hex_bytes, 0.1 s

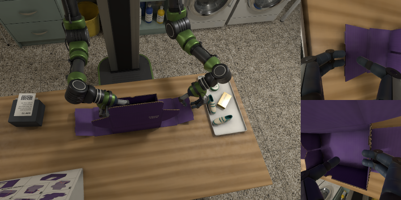R -96 930 358, 38 92 -14, -91 34 -22, 47, tips 0 -33 129, 12 32 131, -12 32 131. L 245 975 422, -20 93 -32, -97 -23 -8, 24, tips 0 21 129, 12 -20 130, -12 -20 130. Base. Camera 1010, 5 91 42, 100 -6 0

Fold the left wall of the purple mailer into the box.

80080080080080080092980080080080080080080080080081C85B7BB800800800CEC800800800800800800800800800800800800
